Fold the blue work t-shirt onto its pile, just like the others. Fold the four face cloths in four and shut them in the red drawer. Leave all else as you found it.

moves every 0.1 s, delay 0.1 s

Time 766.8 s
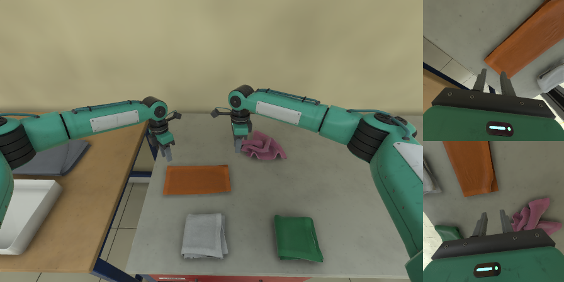C546 R529642373500599484501516599029e599578321 L455651368507598482568482429032e385575315 E500546

R524490500503500500503 L500499491502482501500e492498495
R526491501503500500500 L500499491502482502500e492497495
R528492501504500500500 L499499491502482502500e492498495
R530493501504500500500 L500499491502482501500e493501495
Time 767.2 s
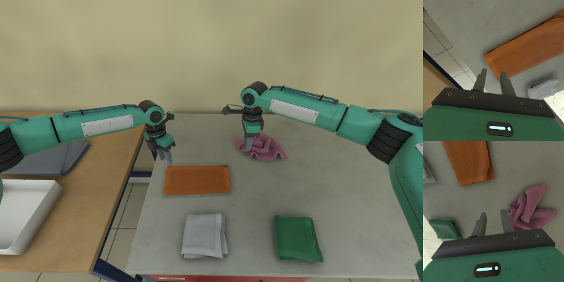C546 R539638374500599489501511599032e608576317 L455651365509599487585486449032e381574313 E500546

R532493501504500500500 L499498490503482501503e492500494
R534493501503500500500 L500499490503483501500e493499495
R535495502503500500500 L500500489502483502500
R536496503503500500500 L500499490502482502500
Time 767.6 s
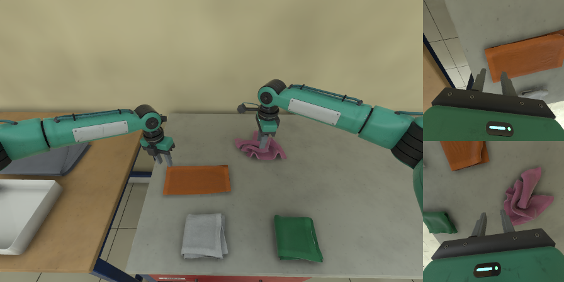C546 R553636375500600494501506600032e618574311 L454651361510599494595489471035e377574310 E500546

R538496503504500500500 L500498489502482501500
R540496503504500500500 L499499488502482501500
R538497502503500500500 L500499488502483501500
R524499501502500500500 L500499492501489501500
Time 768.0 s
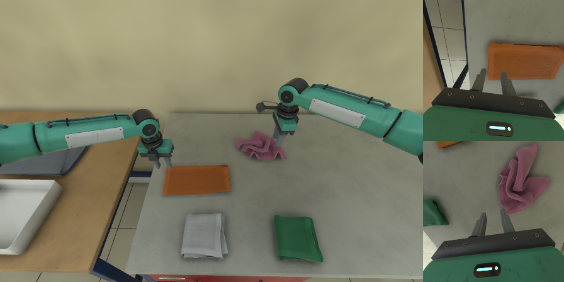C546 R567635376500600499501501600032e626573306 L454651357509600498599491494035e374574308 E500546

R509500500
L499500500500500500500
hold
L500499499
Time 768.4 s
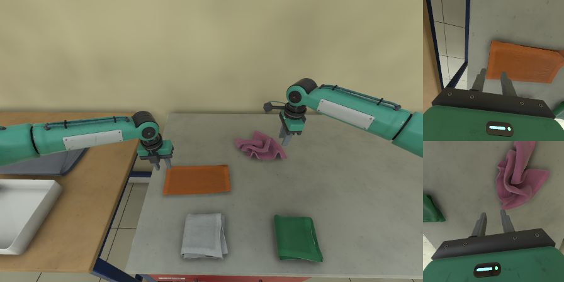C546 R571635376500600500501500600032e629573303 L454651356509600500600491500035e373574307 E500546

hold
hold
R499498499
hold
hold
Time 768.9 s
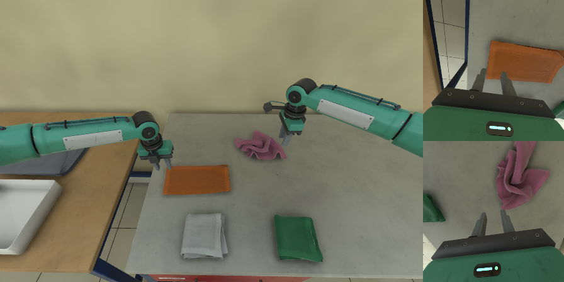C546 R571635376500600500501500600032e629573303 L454651356509600500600491500035e373574308 E500546

hold
L502514499
L504528499500499499500e508513504
L504533499500498499500
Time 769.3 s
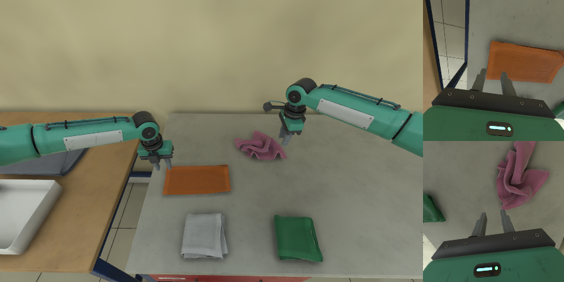C546 R571634376500600500501500600032e629573303 L455655356509600500600491500035e375577308 E500546

L503526500501498499500
L502519499501499499500
L500513499
L500511498
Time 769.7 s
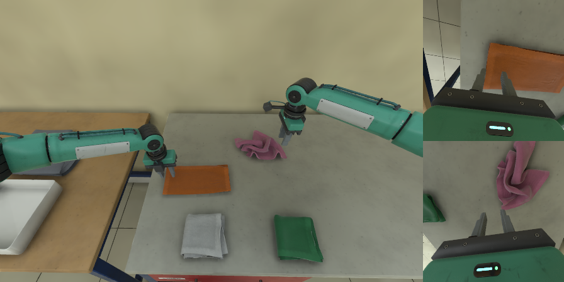C546 R571635376500600500501500600032e629573303 L456665356510599500599490502035e376581308 E500546

L500509499
L500506499
L499504499
hold
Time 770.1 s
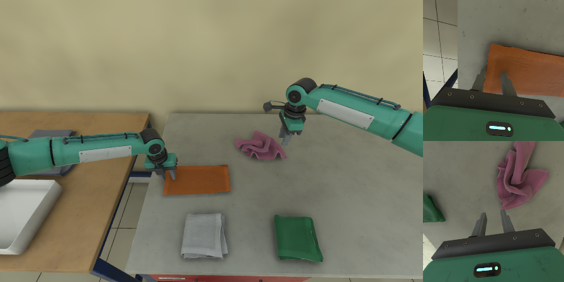C546 R571635376500600500501500600032e629573303 L456669356510599500599490502035e377582308 E500546

L500500499
hold
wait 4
L499500500
hold
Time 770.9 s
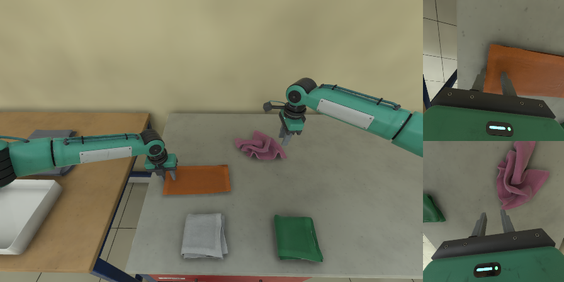C546 R571635376500600500501500600032e629573303 L456669356510599500599490502035e377583308 E500546

hold
L500499499
hold
L500500499
L500502499
L500503499
hold
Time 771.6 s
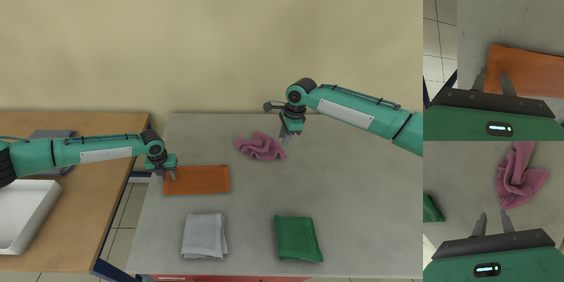C546 R571635376500600500501500600032e629573303 L456670356510599500599490502035e377583308 E500546

hold
hold
L500501499
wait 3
L500502499
hold
L500501499500500500495
L501501499
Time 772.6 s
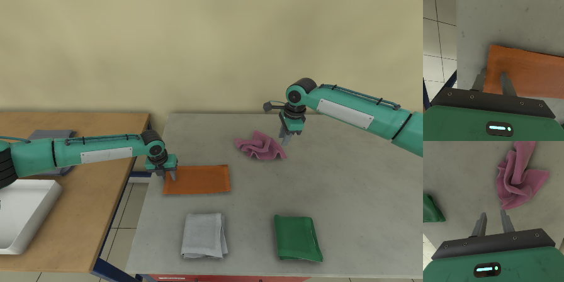C546 R571635376500600500501500600032e629573303 L456670357510599500599490502033e377583309 E500546

L502501499500500500494
L503501499
L503501499500500499494
L503501499
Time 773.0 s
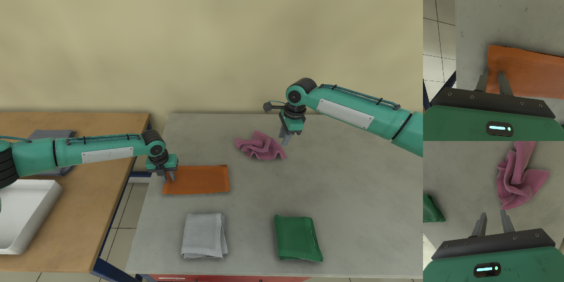C546 R571635376500600500501500600032e629573303 L456670357510600500599490502018e378584309 E500546

L503501499500500500493
L504501499
L504501499500500500496
L504501498
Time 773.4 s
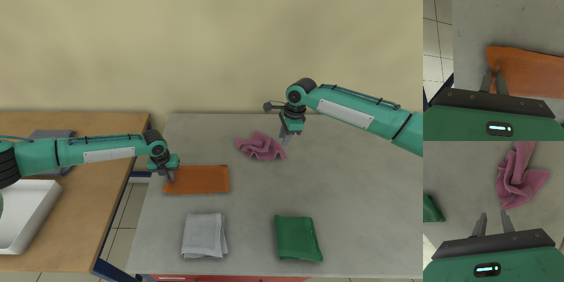C546 R571635376500600500501500600032e629573303 L458670357510599500599490502010e379584310 E500546

L503501498500500500495
L502501499500500500495
hold
hold
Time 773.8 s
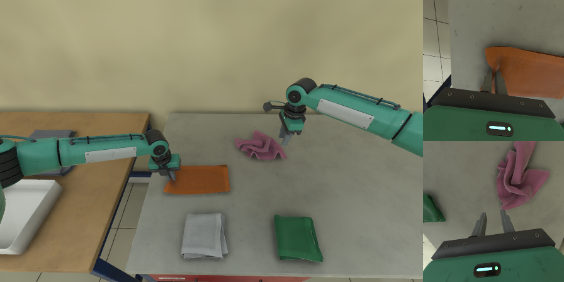C546 R571634376500600500501500600032e629573303 L459670357510599501599490502008e379584310 E500546

L500502499
hold
L500501498
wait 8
R503499499e499498501 L501497499
R507499499e501496500 L502492499
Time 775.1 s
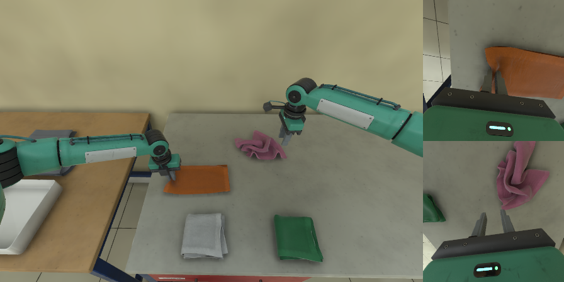C546 R571635376500600500501500600032e629573303 L459670357510599501599490502008e379584310 E500546

R510499499 L504488499
R511499499 L505487499
R513498499 L506486500500500499500
R515499499 L507486499
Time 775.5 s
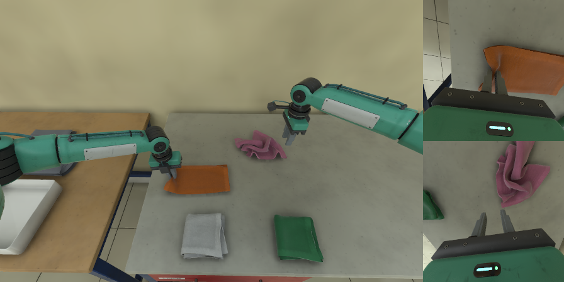C546 R576634376500600500501500600032e631572301 L461665357510599500599490502008e380582310 E500546

R517499499 L508485499499500501500
R520500499 L509484499500500503500
R523501499 L512483500500501504500
R525501499 L513483500500500504500
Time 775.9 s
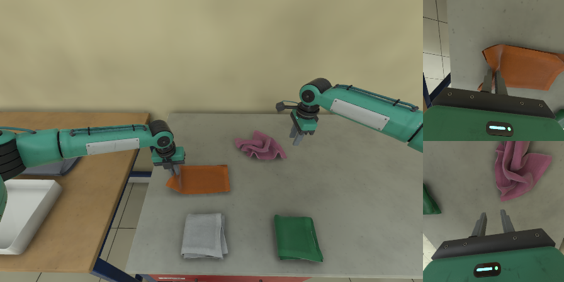C546 R583635376500600500501500600032e634572298 L464660356508600500600492502008e381580312 E500546

R525501499 L514484500500500504500
R525502499 L513485499500500505500
R522502499 L514486499500500506500e521490514
R521502499 L513486500500500507500e524489515
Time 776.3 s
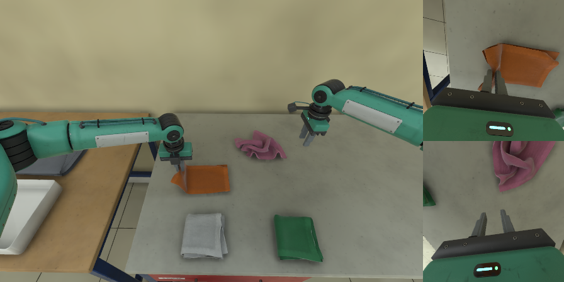C546 R595636376500600500501500600032e638572293 L471653357500600500600500502008e389576318 E500546

R520502499 L513488499499500508500e524490514
R520502499 L514488499500500508500
R519501499 L514489500500500508500
R518502499 L514489500500501508500
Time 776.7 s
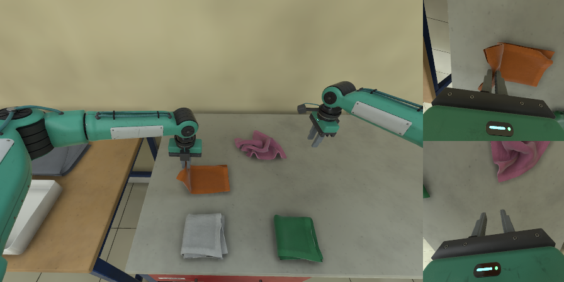C546 R603637376500600500501500600032e640572290 L477648357489599500599511502008e399572323 E500546

R517503499 L514490499500500508500
R516502499 L513492499500500507500
R510501499 L508495499500500505500
L502497499500500502500
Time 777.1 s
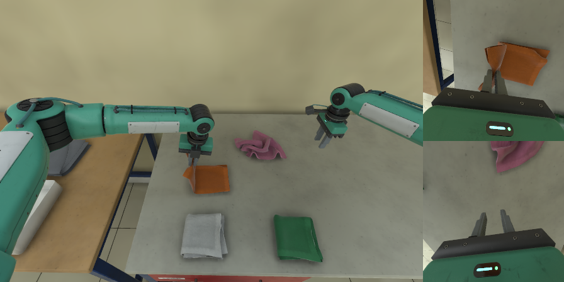C546 R609639376500600500501500600032e641572289 L482645357480598499598520502008e406570326 E500546

hold
R498498499500500499500
hold
hold
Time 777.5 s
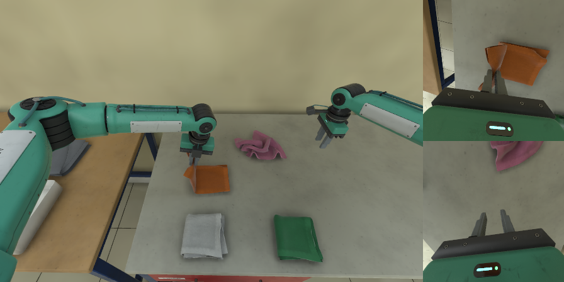C546 R610639376500600500501500600032e642572289 L482645357480598499598520502008e408570327 E500546

L505500499500500504500
L511501500500500508500
L515501500500500509500
R499499499 L515502500500500509500
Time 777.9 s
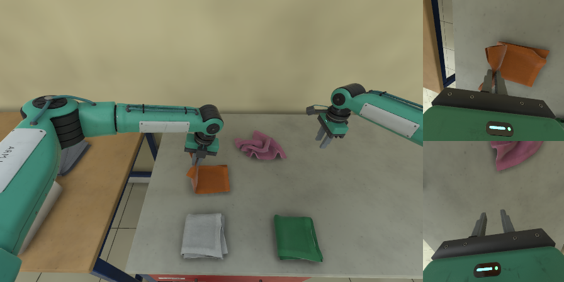C546 R610639376500600500501500600032e641572289 L486645357471596499596529502007e416570329 E500546

L514503499500500509500
R498498499 L513504499500500510500
L513505499500500510500
L514506499500500509500
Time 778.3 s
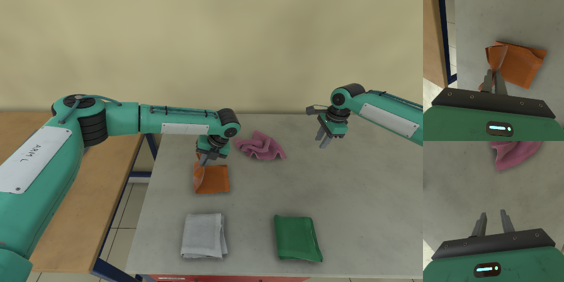C546 R609639376500600500501500600032e641572289 L491647357460592499592540502007e427571330 E500546

L515507499500500510500e538504500
L515507500500500510500e541504499
L514509500500500510500
L514512500500500510500
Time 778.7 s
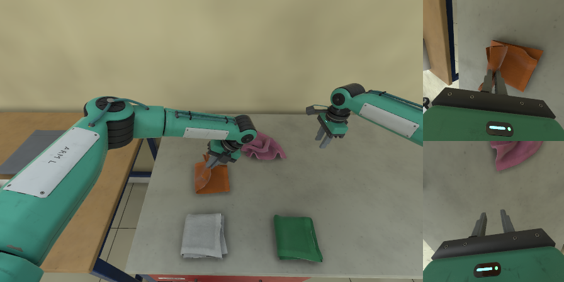C546 R609639376500600500501500600032e641572289 L499651358446584498584554502007e445573330 E500546

L513514499500500510500
L512513499500501510500
L511513499500501508500
L510513499501500506500
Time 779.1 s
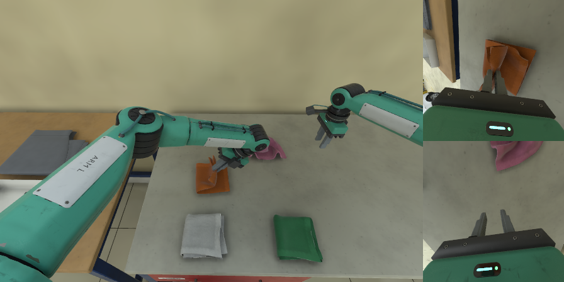C546 R609639376500600500501500600032e641572289 L504657358435576498576565501007e460579326 E500546

L508514499501500504500
L508515499500500504500
L507516499500500504500
L507515498500501504500
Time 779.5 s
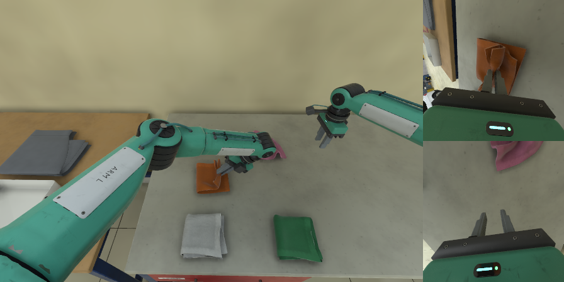C546 R609639376500600500501500600032e641572289 L508663358431572498572569502007e467584323 E500546

L503509498
L500502499
hold
hold
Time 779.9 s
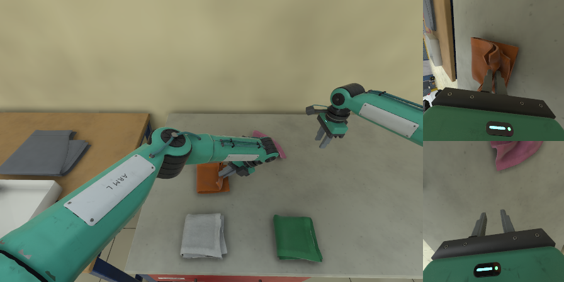C546 R609639376500600500501500600032e641572289 L509666358429570498570571501007e473588320 E500546

hold
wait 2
L498500499
hold
hold
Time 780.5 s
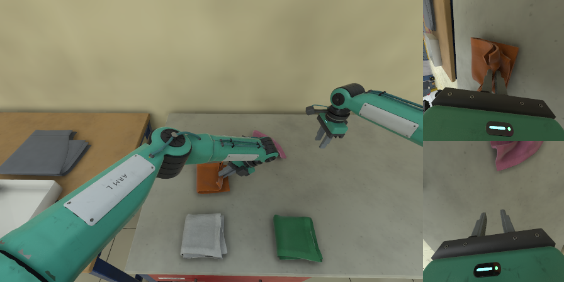C546 R609639376500600500501500600032e641572289 L509666358429571499571571501007e473588320 E500546

hold
L501499498
L502499498
L503499499
L502499499500499500505
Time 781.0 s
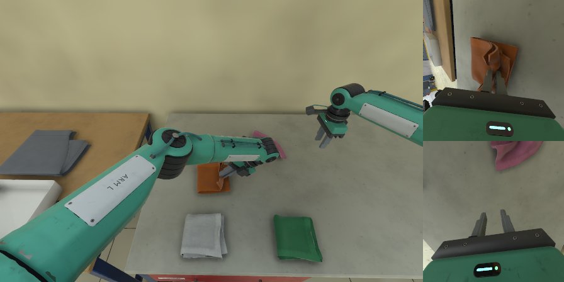C546 R609639376500600500501500600032e641572289 L510666358429571498571571501007e474588320 E500546

L501499499
L501498499500500500511
L501497499
L502496499501500499500
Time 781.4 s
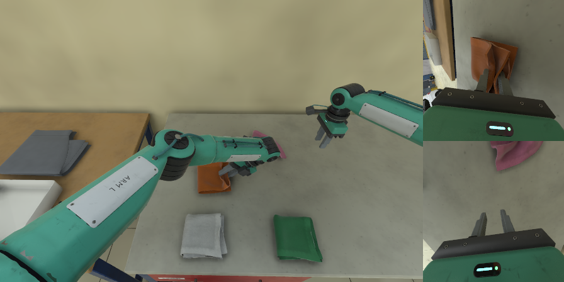C546 R609639376500600500501500600032e641572289 L511666358429570498570571501023e475588319 E500546

L505496499501500497500
L509496499500500495500
L515496499500500494500
L519495499500500494503
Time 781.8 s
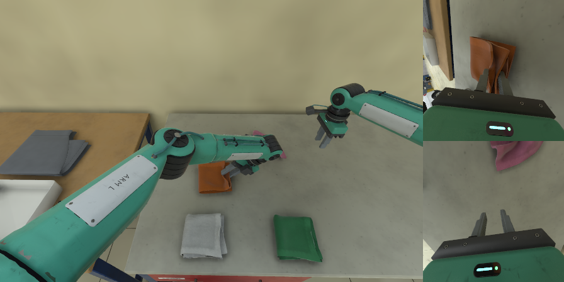C546 R609639376500600500501500600032e641572289 L515665358433575498574567502023e476587319 E500546

L518495499501500494500e514496496
L513493500501499494504
L509489500501500491500
L505483499500500488500
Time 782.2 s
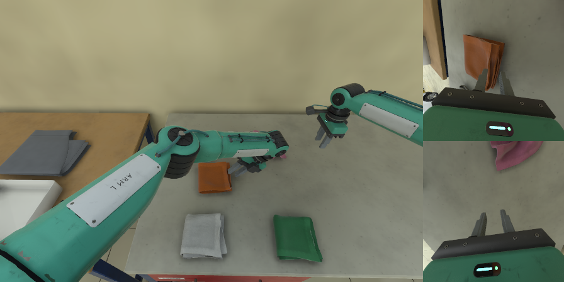C546 R609639376500600500501500600032e640572289 L521662358441581499581559502027e476584320 E500546

L502477499500500485500
L501473499500500485500
L501473499501500485503
L501476499500500486500
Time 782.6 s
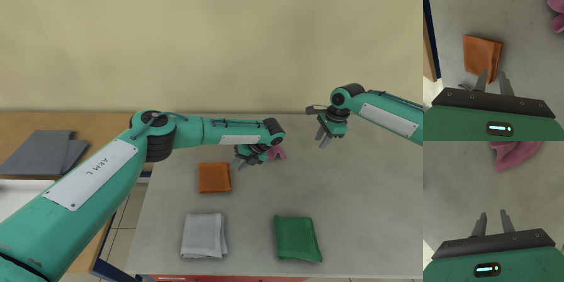C546 R609639376500600500501500600032e641572289 L523653358457590499590543502031e465578325 E500546

L500480501498506489500e476488506
L499484503497513491500e484489505
L498486507497517493500
L497487510497517493500
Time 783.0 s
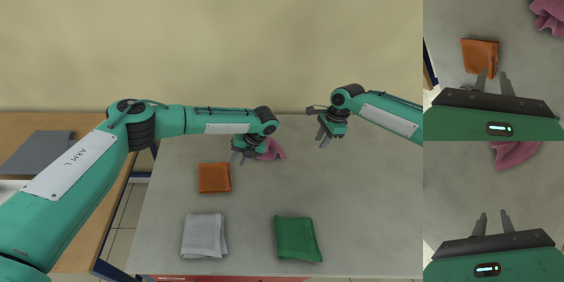C546 R609639376500600500501500600032e641572289 L523645360472596501595528487030e452572329 E500546

L497487513496517493503
L496489517496517493500
L495490520497517493500
L494492522497517493500
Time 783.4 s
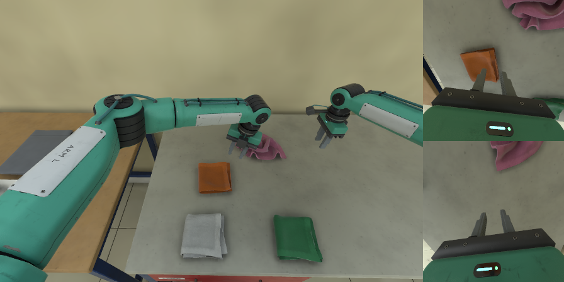C546 R609639376500600500501500600032e641572289 L522641367482598501591517462033e447571330 E500546

L493493523497517493500
L493495522497516493500
L495497514498510495500
hold
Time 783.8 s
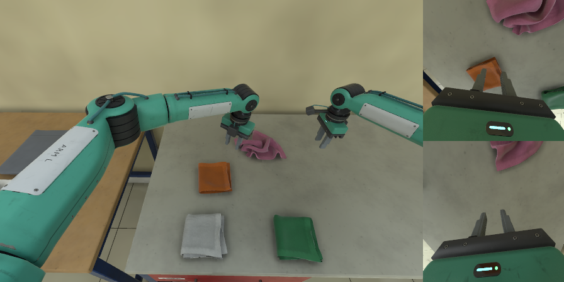C546 R609639376500600500501500600032e641572289 L520639375491600500582507444033e445571330 E500546

hold
hold
hold
hold
R498499499 L498499499
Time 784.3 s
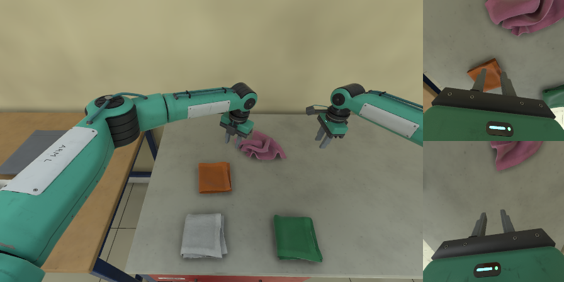C546 R609639376500600500501500600032e641572289 L520639376492600500582507443033e444571330 E500546

R497498499 B500499500
R497498499 L497499499 B500498500
R496498499 L496499499 B500496500
R495499498 L495499499 B500495500
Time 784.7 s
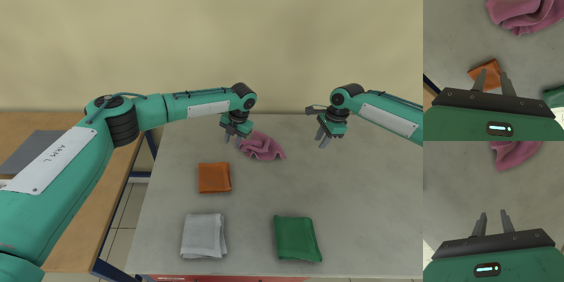C546 R609639376500600500501500600032e641572289 L519639376492600500582507443033e444571330 E500546

R494499498 L494499498e499497501 B500495500
R494499499e497498504 L493499498 B500494500
R492498499 L491498499 B500493500
R491498499 L491499499 B501492500
